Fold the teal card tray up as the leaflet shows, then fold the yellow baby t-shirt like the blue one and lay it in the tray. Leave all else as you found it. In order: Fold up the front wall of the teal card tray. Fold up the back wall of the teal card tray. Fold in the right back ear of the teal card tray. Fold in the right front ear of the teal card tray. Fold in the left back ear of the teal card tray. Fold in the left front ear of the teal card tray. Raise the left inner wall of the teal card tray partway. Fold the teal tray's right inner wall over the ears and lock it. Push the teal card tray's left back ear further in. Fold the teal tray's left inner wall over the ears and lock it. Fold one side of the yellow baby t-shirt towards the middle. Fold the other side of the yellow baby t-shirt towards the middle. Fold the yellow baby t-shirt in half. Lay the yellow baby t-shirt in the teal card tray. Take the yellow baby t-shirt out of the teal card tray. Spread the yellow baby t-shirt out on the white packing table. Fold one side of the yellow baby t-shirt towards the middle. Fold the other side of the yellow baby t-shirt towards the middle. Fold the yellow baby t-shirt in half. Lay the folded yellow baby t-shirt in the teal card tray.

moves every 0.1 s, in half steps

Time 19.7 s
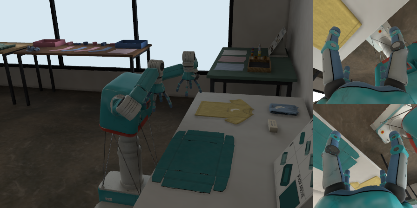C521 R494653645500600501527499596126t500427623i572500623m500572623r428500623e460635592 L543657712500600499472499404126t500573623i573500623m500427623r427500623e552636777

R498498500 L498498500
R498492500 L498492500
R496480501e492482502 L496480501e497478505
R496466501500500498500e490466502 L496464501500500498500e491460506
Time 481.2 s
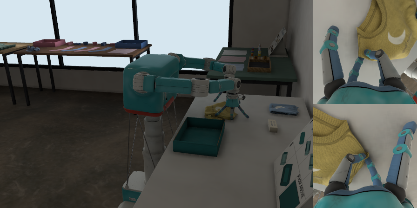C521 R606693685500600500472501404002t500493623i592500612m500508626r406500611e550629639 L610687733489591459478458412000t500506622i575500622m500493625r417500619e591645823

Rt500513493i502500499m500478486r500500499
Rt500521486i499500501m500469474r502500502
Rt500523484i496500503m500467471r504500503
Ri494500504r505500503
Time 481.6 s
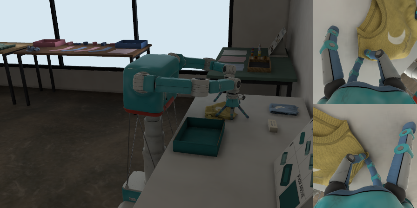C521 R606693685500600500472500404000t500494623i592500613m500507625r409500613e550629639 L610687733489591459478458412000t500506622i575500622m500493625r417500619e591645823

R498504500i494500504r505500503
Ri494500504r506500504
Ri494500504r506500503
Ri494500503r506500503
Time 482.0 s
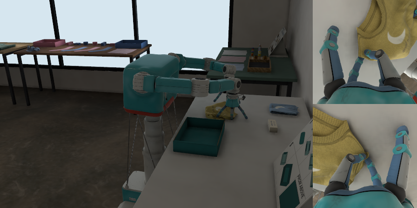C521 R606693685500600500472501404000t500494623i584500618m500508625r415500617e550629639 L610687733489591459478458412000t500506622i575500622m500493625r417500619e591645823

Ri495500503r506500503
Ri496500502r505500503
Ri496500502
Ri498500501r505500503
Ri498500501
R496498501503500497500i498500501 L500494500500500498500
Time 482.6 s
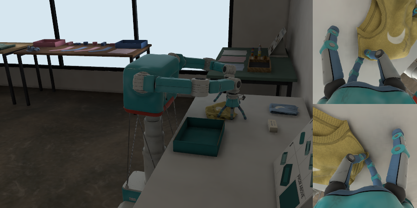C521 R606693685500600501472501404000t500494623i577500621m500508625r421500620e550629639 L610687733489591459478458412000t500506622i575500622m500493625r417500619e591645823

R488486503513498493500 L500486502497502497500
R484474502519498487500 L500480502495502495500
R482466502523498484500 L501478504494502493500
R481464505523498486500 L501478504496502493500
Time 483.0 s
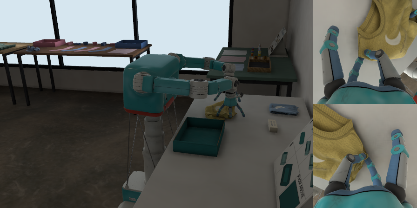C521 R603688686508599513474514405000t500494623i576500622m500508625r424500622e547628629 L610684733492590457475456414000t500506622i575500622m500493625r417500619e591643825

R481466505523498486500 L501480504496502493500
R483466504523498486500 L500480502494502493500
R483466504523498486500 L501480504494502493500
R483466504523498486500 L503478503496502493500
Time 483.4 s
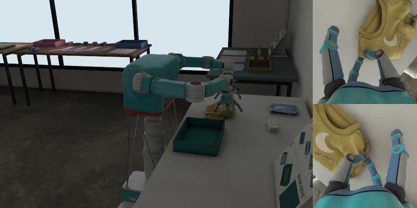C521 R600682687517595527477531408000t500494623i576500622m500507625r424500622e541629618 L611680734495589454472455415000t500506622i575500622m500493625r417500619e590642827

R484466504523498486500 L503478503496502493500
R483464504523498484500 L497472505490502492500
R479456507521496478500 L486462510479504491500
R478448510520494474500 L481450513470506489500
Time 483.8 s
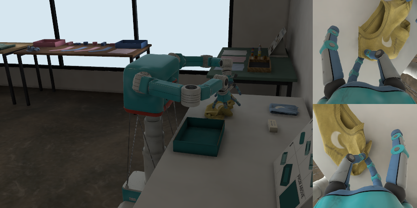C521 R597675688527586543483548414000t500494623i576500622m500507625r424500622e534630609 L611675735500586449468451419000t500506622i575500622m500493625r417500619e587640832

R476446510520494472500 L477446514468506487500
R476446510520494472500 L476446512470506487500
R474446511518492475500 L476448512470508487500
R474446511518490475500 L477446514470508487500
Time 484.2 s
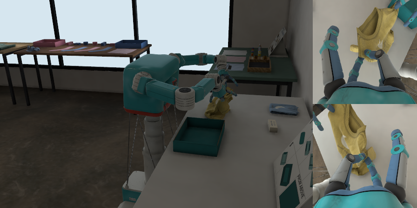C521 R592662690543570557501563423000t500493623i576500622m500507624r424500622e526631601 L606662737505570429457437435000t500506622i575500622m500493625r417500619e579638843

R472446511516490475500 L475446515472510488500
R472446511516490473500 L473446515474510488500
R472446513515490476500 L473446515474510488500
R472444513515488476500 L473444515474512488500
